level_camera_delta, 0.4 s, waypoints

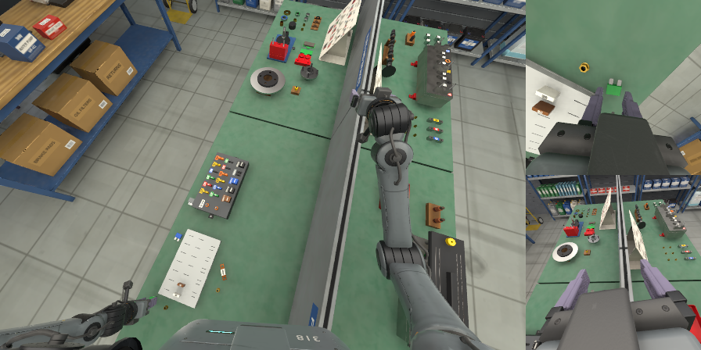R 343 462 450, 23 49 84, 97 -9 -22, 94. L -486 932 -217, 0 100 1, -100 0 -6, 37. Base. Camera 973, 0 93 36, 100 0 0

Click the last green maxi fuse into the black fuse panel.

L499528501500500500500 B500500500
